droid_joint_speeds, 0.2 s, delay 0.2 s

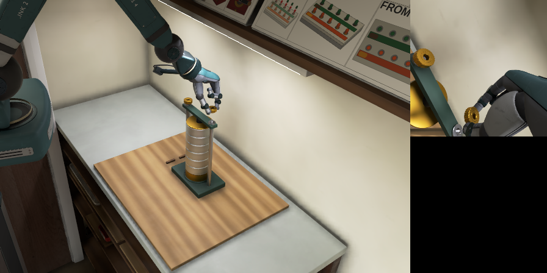R joints -4 26 120 -7 -31, 597 30 315, 16 -30 -94, 89 47 0, 11, tips 15 30 124, 16 65 125, 7 45 63. Torso joints 876. Base. Camera 242 -935 928, 27 77 -57, 95 -31 3

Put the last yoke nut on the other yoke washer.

[0.01, -0.01, 0.02, -0.01, -0.01, 1.00, 0.000, -0.037, 0.014, -0.009, 0.036, 0.014, 0.000, 0.000, 0.000, 0.000, 0.000, 0.000, 0.00]
